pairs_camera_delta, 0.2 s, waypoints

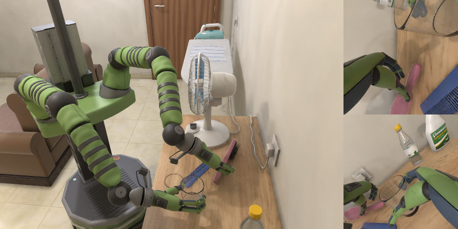R 70 270 903, 70 -4 71, 66 39 -64, 84, tips 15 -9 144, 23 89 144, 6 90 144. L 193 194 999, 54 30 79, -67 -41 62, 45, tips 15 -11 147, 23 -71 144, 6 -70 143. Camera 1676, -6 -83 -56

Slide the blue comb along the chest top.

R: position x=+0 y=+0 z=+0 rotation rx=+0.1 ry=-0.1 rz=+0.1 grip=-15 thumb thumb_x=+1 thumb_y=+10 thumb_z=+2 index index_x=-1 index_y=-12 index_z=-1 middle middle_x=+0 middle_y=-4 middle_z=+0 | L: position x=-3 y=-21 z=-10 rotation rx=-3.0 ry=-5.0 rz=-1.3 grip=+1 thumb thumb_x=+0 thumb_y=-1 thumb_z=+0 index index_x=+0 index_y=+0 index_z=+0 middle middle_x=+0 middle_y=+0 middle_z=+0
